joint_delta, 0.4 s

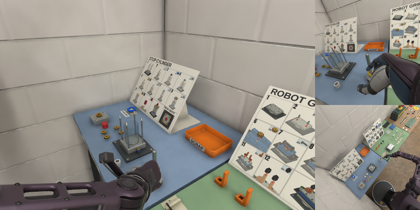R joints 18 84 -47 87 162 -40 -37, 422 -345 956, -3 78 -63, 100 3 0, 26, tips 13 13 105, 13 66 105, 6 36 62, -9 34 55, -18 33 50. Torso joints 723. Base. Camera 278 -690 1328, 47 77 -44, 85 -52 -1

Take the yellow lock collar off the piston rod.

R511466507421504430495500t500499500i500500500m500500500l500500500 B500500500
